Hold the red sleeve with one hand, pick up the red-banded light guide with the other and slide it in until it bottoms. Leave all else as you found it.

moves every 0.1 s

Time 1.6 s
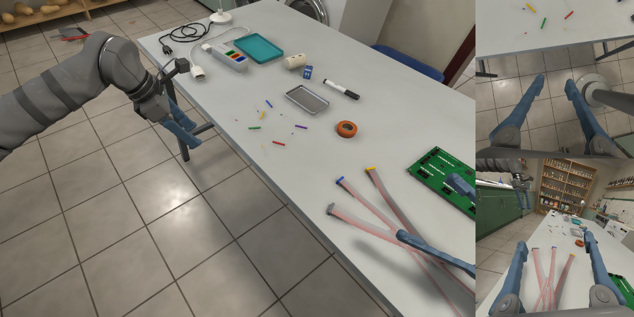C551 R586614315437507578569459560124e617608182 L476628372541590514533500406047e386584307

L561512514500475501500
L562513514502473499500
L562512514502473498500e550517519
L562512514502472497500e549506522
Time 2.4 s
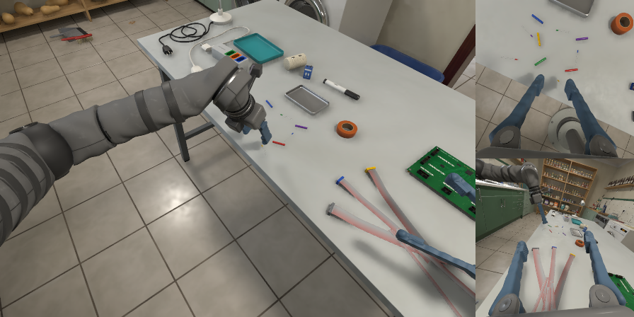C551 R586614315437507578569459560124e617608182 L517637382527588538582500443047e420589325

L552511512503477498500e557472524
L541508510503481499500e547474518
L528506507502486499500e536481511
L516503504e521490506
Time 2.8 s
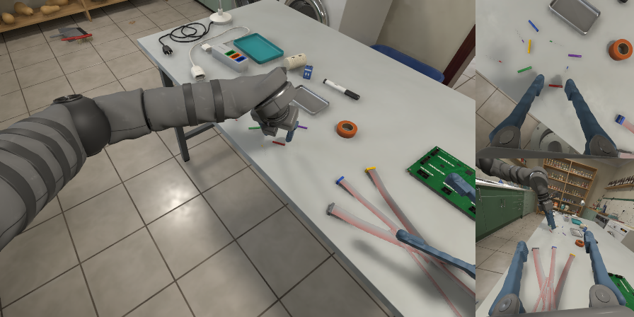C551 R586614315437507578569459560124e617608182 L530640386519587546592500462047e437581332

hold
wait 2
L500500500500500500495
L500501500
L500503500e500497501
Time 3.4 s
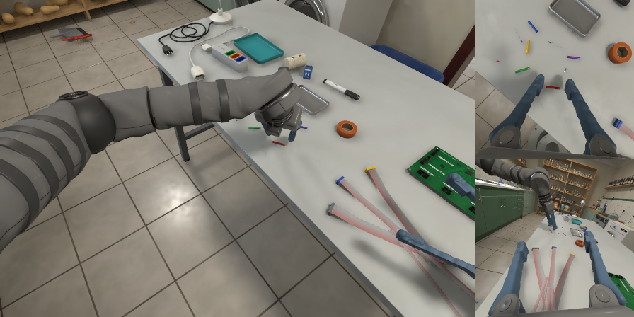C551 R586614315437507578569459560124e617608182 L531640386518587546593500463047e439579332

L501505499500499500500e501495502
L500506500e501494502
L500507500e501495502
L500507500500499500500e501496502
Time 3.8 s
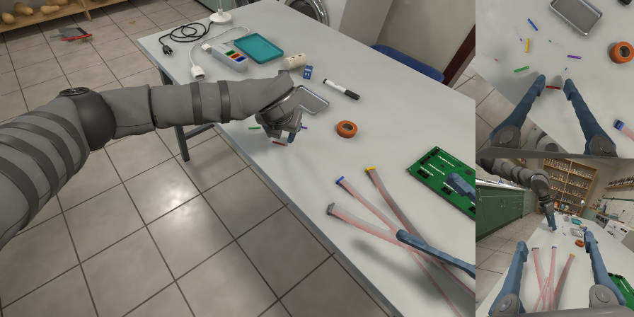C551 R586614315437507578569459560124e617608182 L531642386518587547593500464042e440578333

L500507500e501495502
L500507499500499500500e501495502
L500507500e501495502
L500506500e501495502
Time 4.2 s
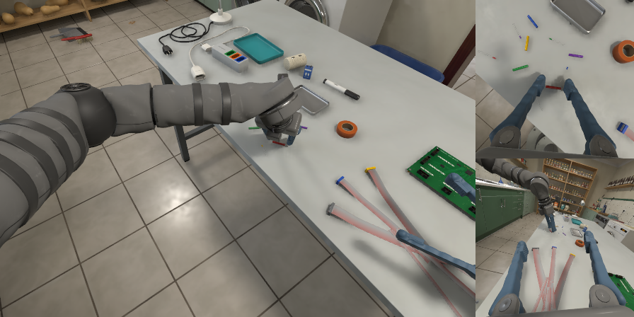C551 R586614315437507578569459560124e617608182 L531644386517587547594500465042e440576334

L500506500e501495502
L500505500e501495502
L500504500e501494502
L500503500e501493502
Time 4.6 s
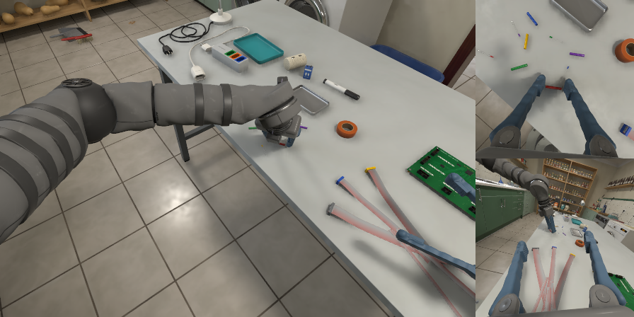C551 R586614315437507578569459560124e617608182 L531646386517587547594500465042e441574334

L500503499e501493502
L500503500e501493502
L500503500e501493502
L500504500e502493502
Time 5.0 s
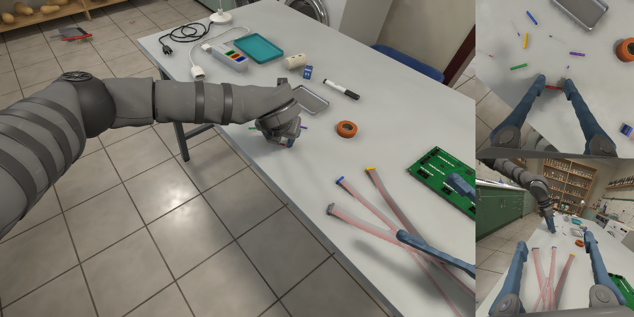C551 R586614315437507578569459560124e617608182 L531647386518586547594500465042e441572335

L500500500e500502499
hold
hold
hold
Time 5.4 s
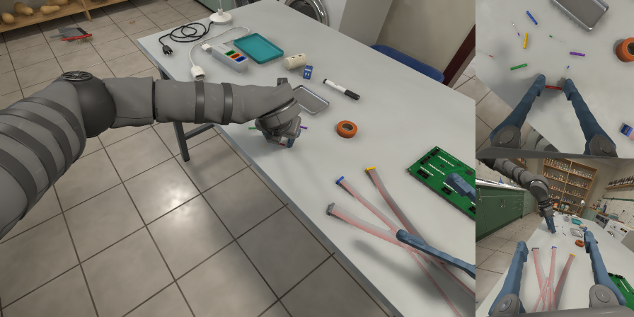C551 R586614315437507578569459560124e617608182 L531646386517587547594500465042e441572335

hold
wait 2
L500501500500500500492e501495501
hold
hold
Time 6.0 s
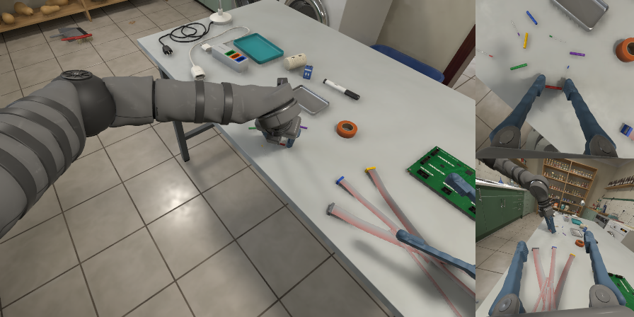C551 R586614315437507578569459560124e617608182 L531647386518587547594500465042e441572335

hold
hold
hold
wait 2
L500497500
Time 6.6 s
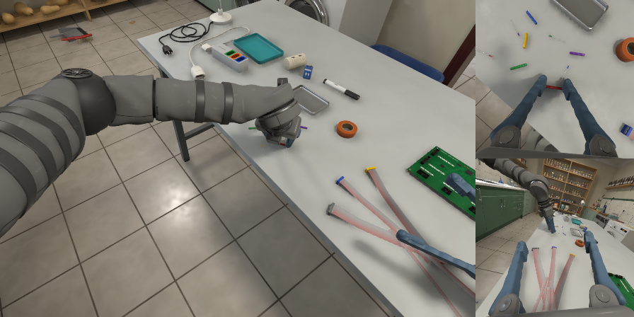C551 R586614315437507578569459560124e617608182 L531647386517587547594500465036e441571335

L500493500e500489503
L500487499499503501500e498480505
L499483497498508502500e495477506
L497483492496517504500
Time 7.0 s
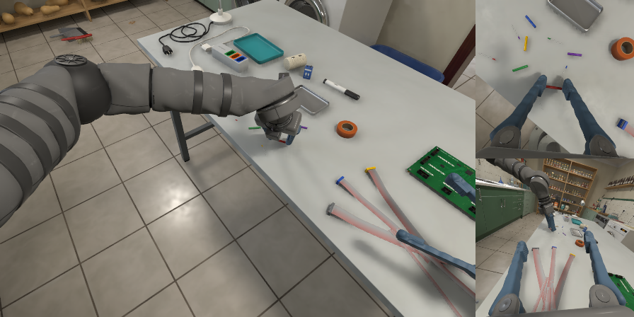C551 R586614315437507578569459560124e617608182 L531642385519587545592501460036e441566337

L496485488493526506500
L494489484491535507500
L494492481490541507500
L493496479490545506500e485493500
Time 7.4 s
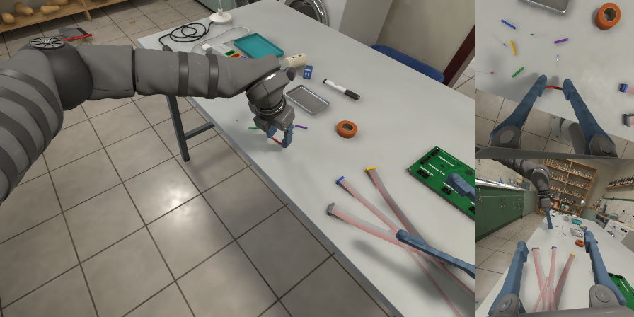C551 R586614315437507578569459560124e617608182 L529639380526593527569502427036e436560338

L493498478491547504500e488497499
L493500478491548501500
L493501478492548498500
L493501478492548495500
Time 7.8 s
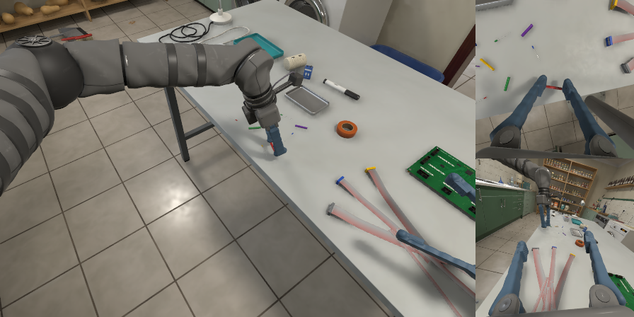C551 R586614315437507578569459560124e617608182 L527639372532595501520494402036e432560337

L493501478493548492500
L493502478494548490500
L493503478494547487500
L493505478495545485500
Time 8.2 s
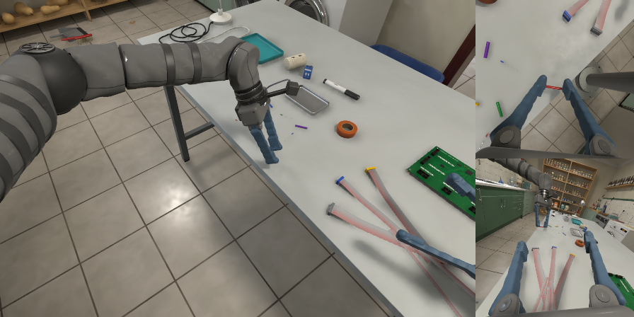C551 R586614315437507578569459560124e617608182 L525640365537590475466489407036e432562337

L493506479495543483500
L494506480495539482500
L494507483495534483500
L495506487496527486500
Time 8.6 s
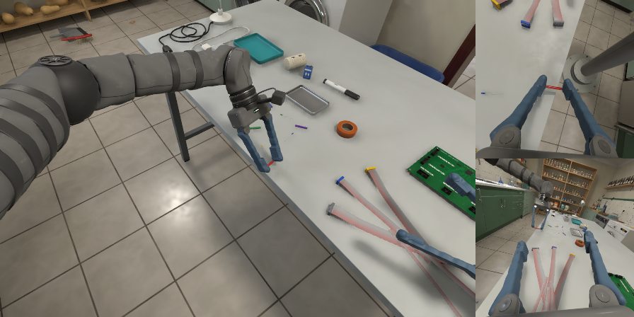C551 R586614315437507578569459560124e617608182 L523642359538580454428495431036e436567336

L497505490497519489500
L498503494499511494500
L499501497499506497500
hold
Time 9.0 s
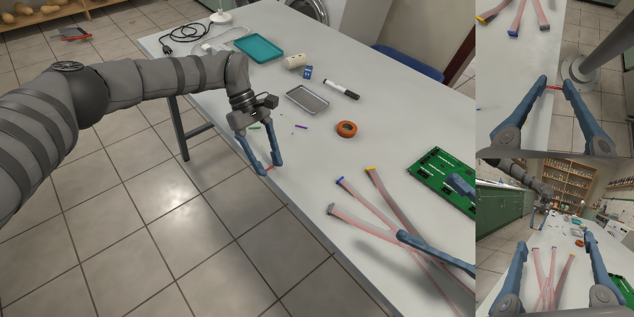C551 R586614315437507578569459560124e617608182 L522643357538576448419500441036e439569336

hold
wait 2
L500501500
L500503500
L500505500
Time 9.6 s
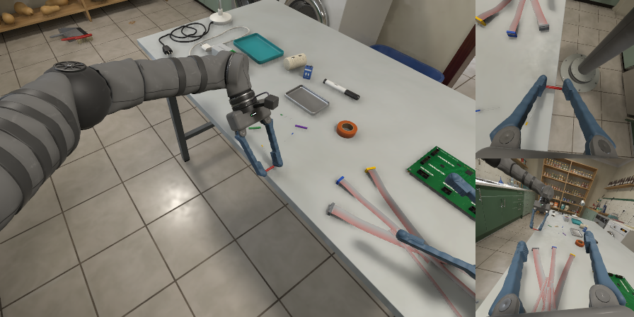C551 R586614315437507578569459560124e617608182 L522643356537576447419500442036e440569336

L501507501501499500500
L501507501
L501506500
L500504500
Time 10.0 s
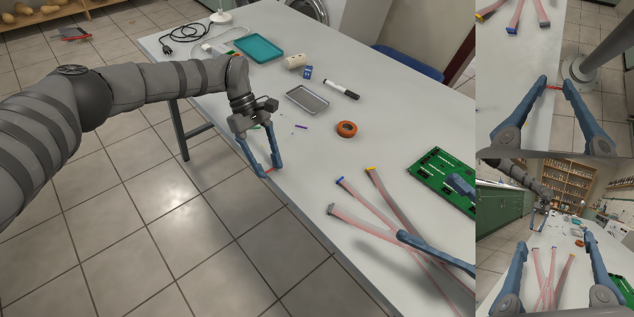C551 R586614315437507578569459560124e617608182 L522646357538577448419500441036e440570336

L500503500500500500514
hold
hold
hold
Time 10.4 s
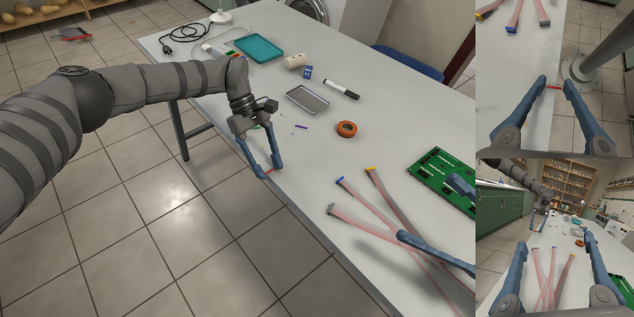C551 R586614315437507578569459560124e617608182 L522646357538577448419500441047e440570336

hold
hold
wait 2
R496502502495500497460 L500497500
R491505504489499494460 L500493500
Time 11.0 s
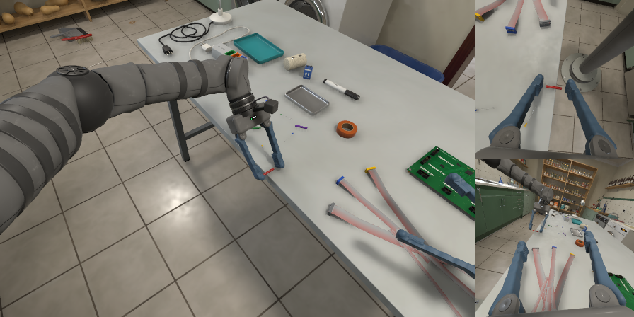C551 R586614315437508577569460560124e618607182 L522646357538577448419500441050e440570336

R484509508480497489460 L500488503500498500500
R478511511473496484500e573427537 L499484506500495500500
R476512510471496482460e569427551 L497485511500491500500
R478511508471497482460e548450556 L496487515500487500500
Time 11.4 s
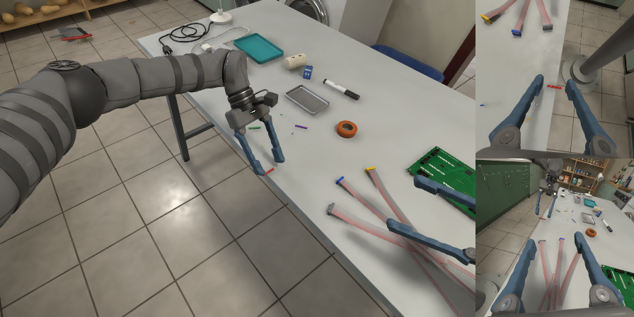C551 R579617318437538568560467573084e637588192 L522642358540577450422500437050e437568336

R482511507472498483460e524483559 L496489519500484500500
R485511509473499483460e509507564 L496491522500481500500
R485511509474499482470e501514571 L495493525500479500500
R484510509475499482500 L494495526500478500500
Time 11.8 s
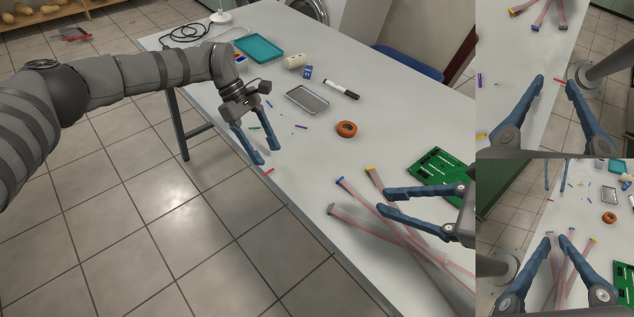C551 R572621321446568550552480583014e643586213 L521638365549577459436500423050e430568335

R481510511473500482500 L493494531500474499500
R476511513472502482500 L492494535500470499500
R471510515475510486500 L491493539500467499500
R467510517482519491500 L490493539500467499500
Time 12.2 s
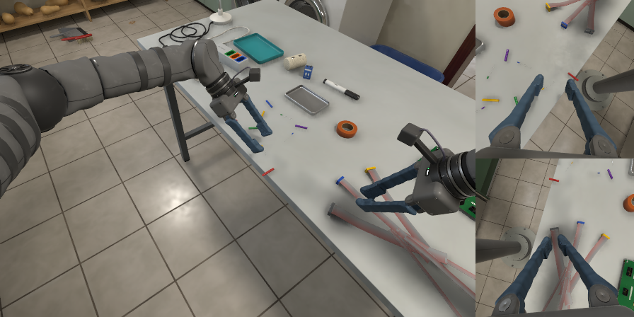C551 R564625325463589527552495585014e638589242 L518637376560577477464500407050e421568333

R465511519491529497500 L492493533500472499500
R463512521499536501500e475516534 L493495525500479500500
R464512521503537503500e479510527 L496496516500487500500
R468510519505536503500e485498528 L498498509501493500500
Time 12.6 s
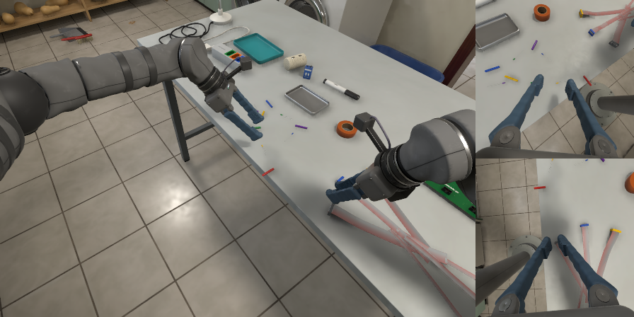C551 R553630331475591532579500561014e629593257 L515635386564577494491499400050e416568332

R469509518506533503500e494474538
R471508516506531503500e499446551
R474508515505529503500e496424561
R476509513504528502500e482412568
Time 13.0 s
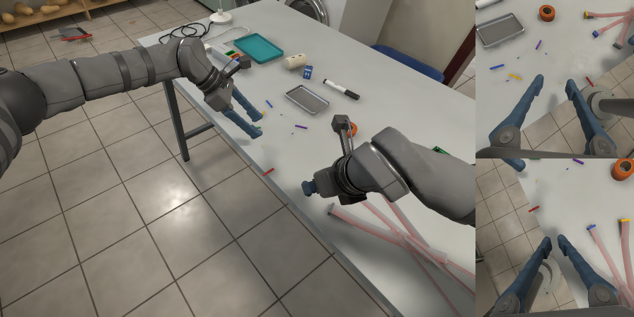C551 R542632337487588545596499528014e626580273 L515634387564577496493500400050e415568331

R477511514504531501500e459408575
R476512516505535500500e435418575
R474512519506538499500e417441568
R471513520507541499500e405463557
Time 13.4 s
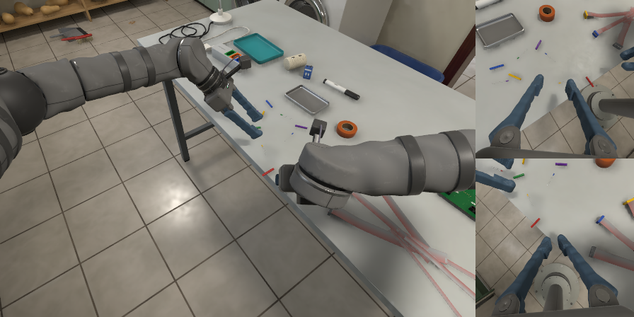C551 R533636342505585552600500491014e608553297 L515634387564577496493500400050e415568331

R467513520507542498500e397477546
R465512520507543497500e391483535
R465511519506541496500e394491523
R466510517506539496500e403504511
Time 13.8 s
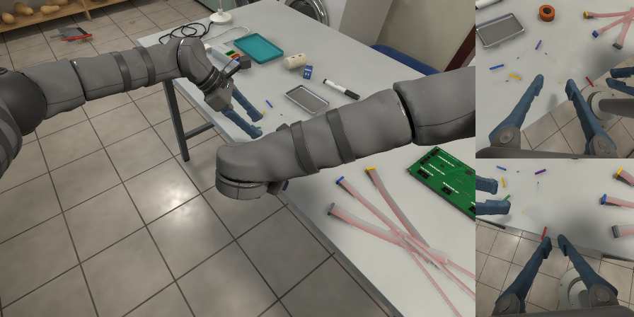C551 R522641349533580549583499445014e572547309 L515634387564577496493500400050e415568332

R471508513505533496500
R477507509503526497500
R485504506502516499500
hold
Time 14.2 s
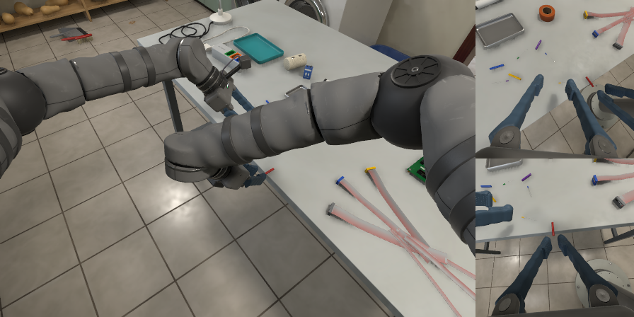C551 R513643352551577538561499420014e550551309 L515634387564577496493500400050e415568331

R497501501
hold
R500500500500500500500
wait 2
R502502501
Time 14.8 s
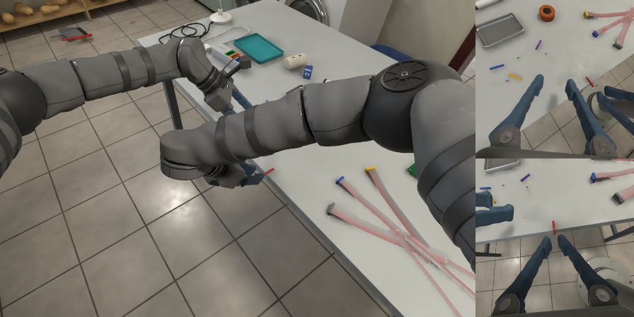C551 R513643352552577538559500419014e549552309 L515634387564577496493500400050e415568331

R504505502
R507509504
R509512506
R509513506
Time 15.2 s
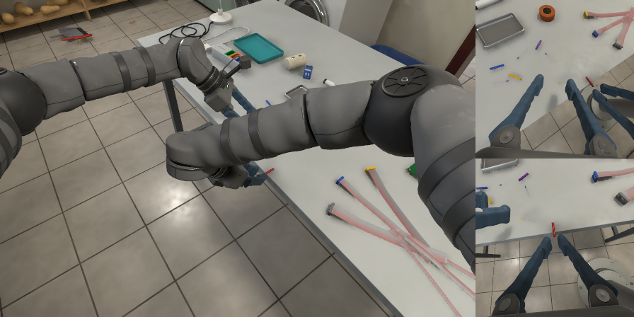C551 R515646354552577538559500419014e550553309 L515634387564577496493500400050e415568331

R509513506
R507511505
R506508504
R504506503
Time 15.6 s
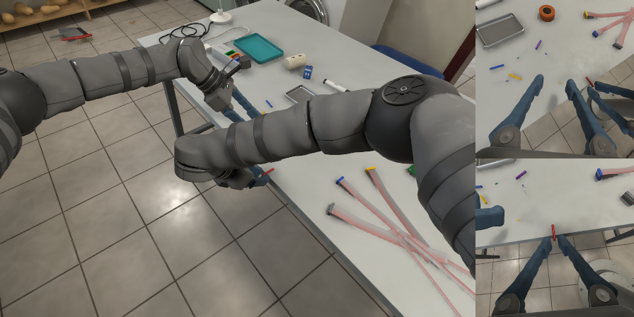C551 R517650356552577538559500419014e551556309 L515634387564577496493500400050e415568331

R503504502
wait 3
R500501500500500500486
hold
hold
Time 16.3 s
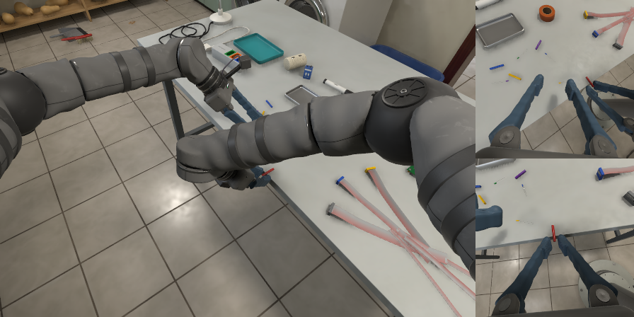C551 R518651356552577538559500419014e552557309 L515634387564577496493500400050e415568331

hold
hold
hold
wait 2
R500497500 L499500501500495501476
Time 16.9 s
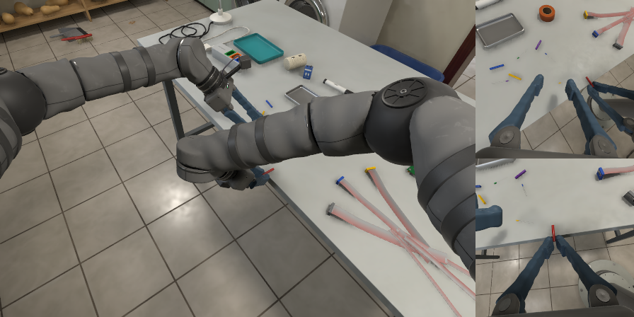C551 R518651356552577538559500419005e552557309 L515634387564577496493500400050e415568331

R500493500 L498501503500489502500
R501486500 L497501506500479504500
R502481499499498500500 L495502508499471506500
R507479498497494502500 L494502510498464507500
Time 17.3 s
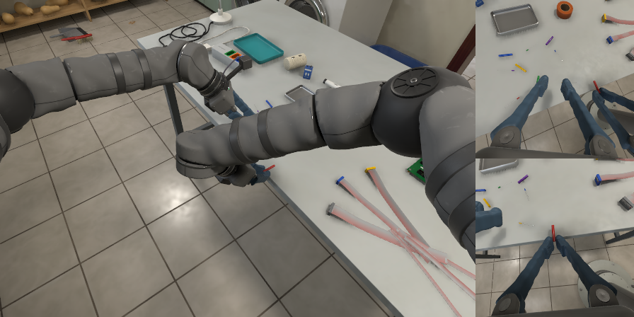C551 R518646356551577538560500420005e553554309 L514635388559580511518500402026e412567331

R512480497493488504500 L493502511498460507500
R520484495488480507500 L493502511497457507500
R525487492484472509500 L493502511496456507500
R527490491483465510500 L493502511495456507500
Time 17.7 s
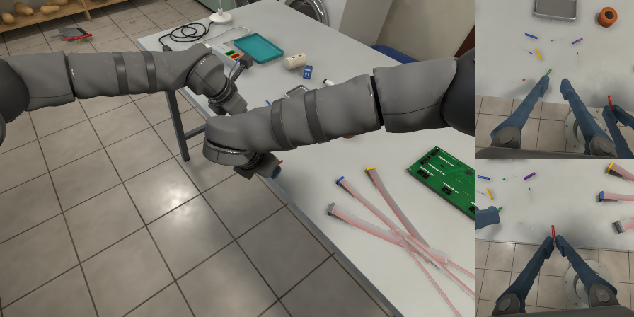C551 R525641354536585537578495437005e569547310 L511636392541586531562499421026e412562332

R526492491483460510500 L492502511495455506500
R521493493486457509500 L491502511494455506500
R517494494488456508500 L491502510493455505500
R513494495492455507500 L491502510492455504500
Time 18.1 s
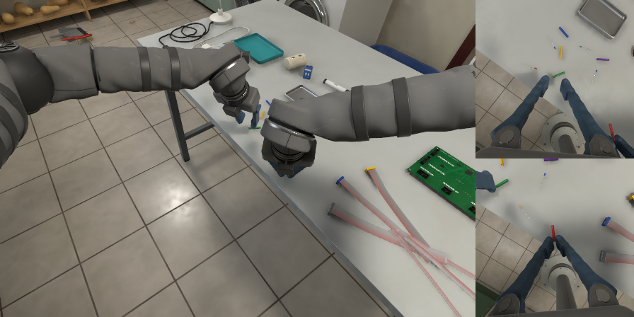C551 R532639352510594533598496483005e594543304 L508637395517590540592499462026e421560335

R510494496495454507500 L491503508492456503500
R508494497499454507500 L490504509492456502500
R506494497503454507500 L489504512493457501500
R503494498506455508500 L487505516494458500500
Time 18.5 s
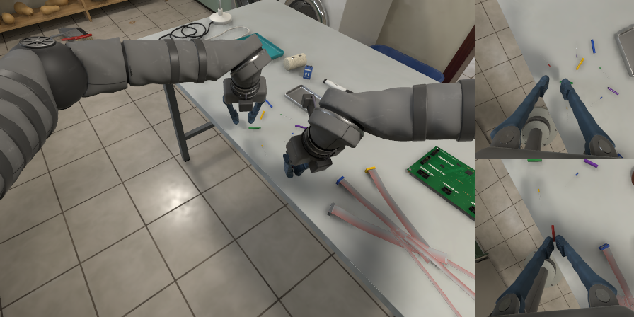C551 R535637351485594531593503536005e610542296 L504638399497594535599499512026e433560337

R500495499509456509500e534505474 L485505519495459500500
R495495501512458510500 L483507522496459500500
R491496502514460511500 L482507524497460499500
R487496503515465512500 L482507524497462499500
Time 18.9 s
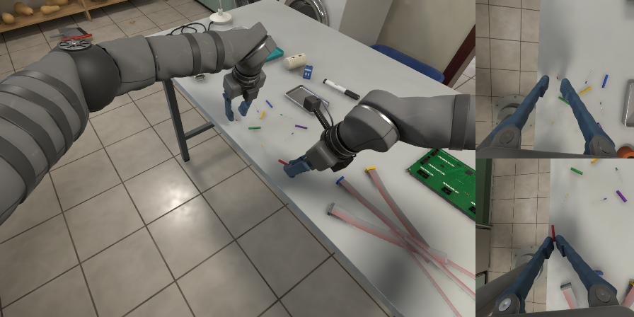C551 R533635351460587529565505576005e620545288 L499640407483595525583500556026e445561338

R485497504514470512500 L483507523498466499500
R487498504512477510500 L486505518499473499500
R490498503509483508500 L490504513500480499500
R494499502506490505500 L494502507500488499500
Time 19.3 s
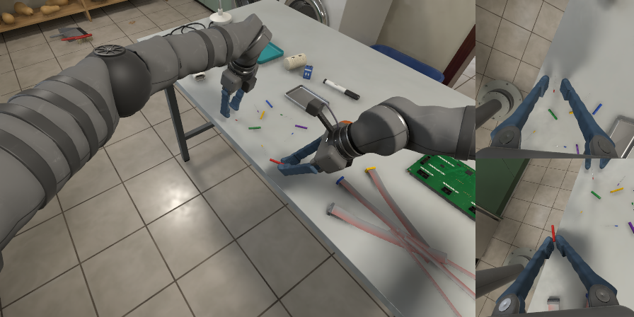C551 R528634352443578527543501590005e624552284 L494642412479596517562500579026e457563336

R497499501 L497501503500494500500
hold
hold
L500500501
hold
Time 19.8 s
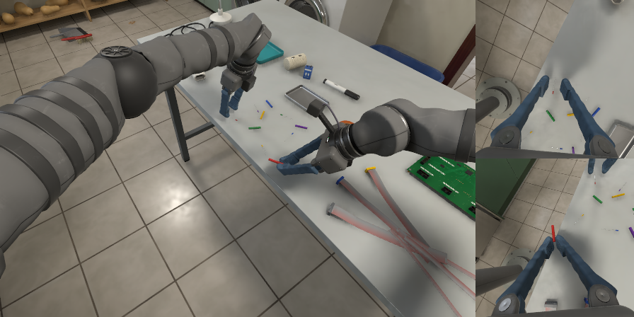C551 R528634352441577527541500591005e625553284 L494642413478596516559500581026e460563336

hold
hold
L500501500500500500474
L500503500
L501506500
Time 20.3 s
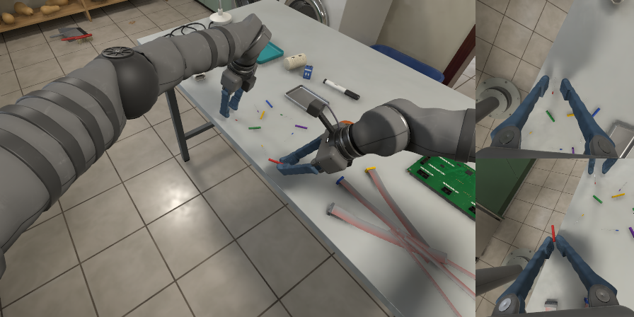C551 R528634352441577527541500591005e625553284 L494643413478596516559500581026e460563336

L501508500
L502509499
L502510499
L502510499
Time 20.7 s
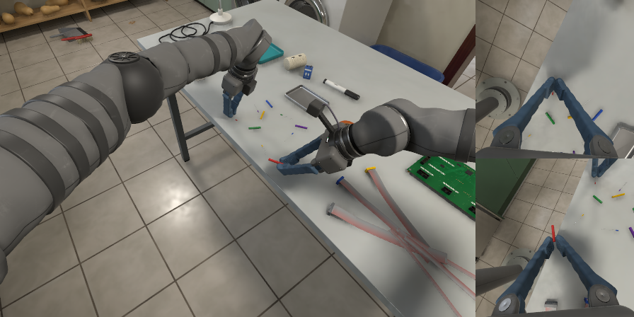C551 R528634352441577527541500591005e625553284 L494646413478596516559500581000e462565335

L501510500
L500508500
L499507500499501500500
L498506498497501499500
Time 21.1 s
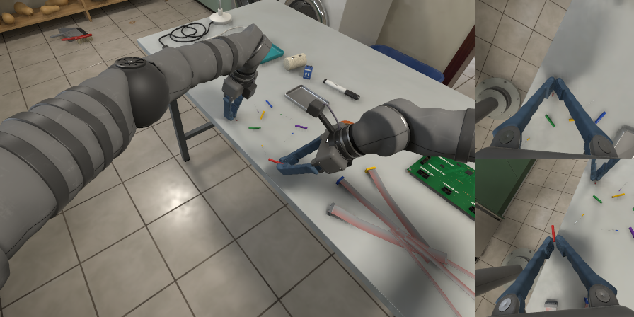C551 R528634352441577527541500591005e625553284 L494648413478596515559501580000e464566334

L497506496495500497500
L495506493493500495500
L493506489493500493500
L491506488494500494500
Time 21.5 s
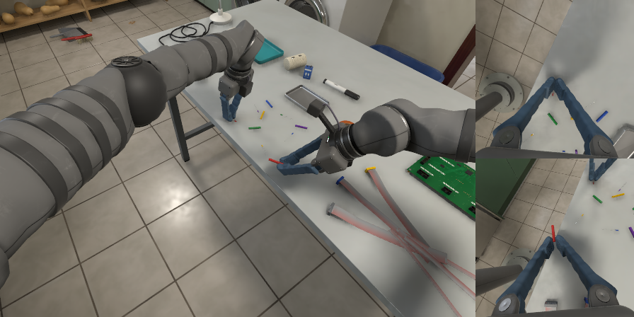C551 R528634352441577527541500591005e625553284 L494648411484598509560502580000e463566335

L490506487496500496500
L489506487497500498500
L488506486
L489506487
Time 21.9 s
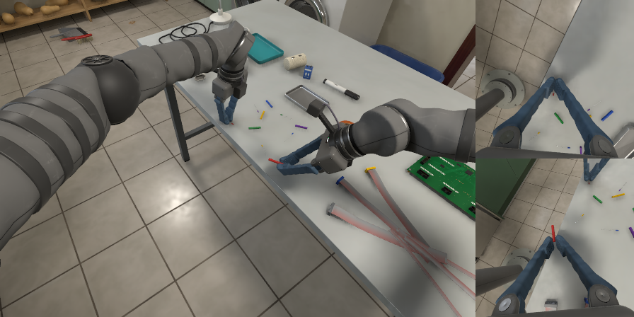C551 R528634352441577527541500591005e625553284 L491648408488599508560501580000e452566336

L489506487498499500500
L491506488497499499500
L493506489496500497500
L497507490495501495500
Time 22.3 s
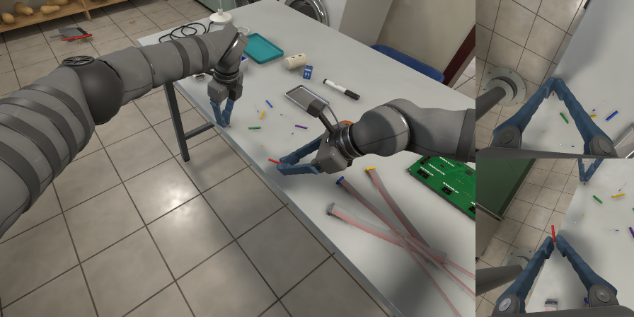C551 R528634352441577527541500591005e625553284 L489649405491599506560501580000e445567337

L500507491494501493500
L502507492495504493500
L503507492495507494500
R500500500 L502507493496511497500
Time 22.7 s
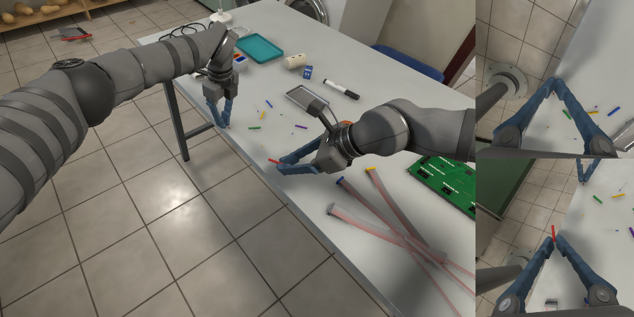C551 R528634352441577527541500591005e625553284 L490649403499600502563499577000e442568336

L502507494497515498500
L501507496499517500500
L501507497499519500500
L500507497499519500500
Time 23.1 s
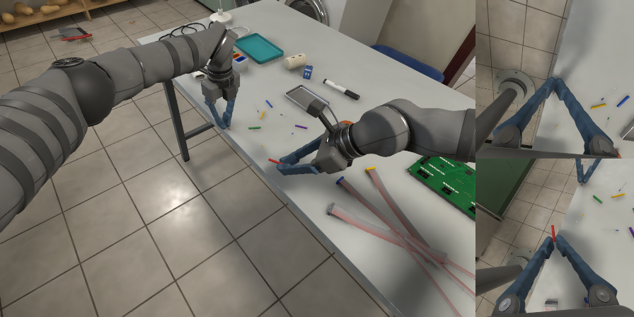C551 R528634352441577527541500591005e625553284 L490649403500600501577500564000e442567336

L500507498499519500500
L499507498500519500500
L499507498500519500500
L499507498500519500500
